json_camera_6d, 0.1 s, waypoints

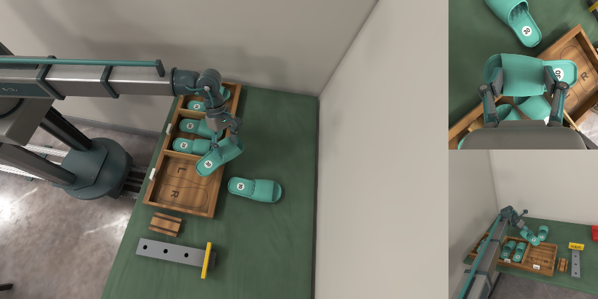R 8 -8 763, 22 81 54, -73 51 -45, 67. Base. Camera 810, 0 -42 -91
{"arm": {"position": [0.008, -0.008, 0.763], "rotation": [0.641, 0.298, -0.707, -0.734, 0.507, -0.452], "gripper": 0.067}, "base": [0.000, 0.000, 0.000]}

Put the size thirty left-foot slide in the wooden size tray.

{"arm": {"position": [-0.086, 0.044, 0.741], "rotation": [0.063, 0.557, -0.828, -0.976, -0.138, -0.168], "gripper": 0.057}, "base": [0.000, 0.000, 0.000]}
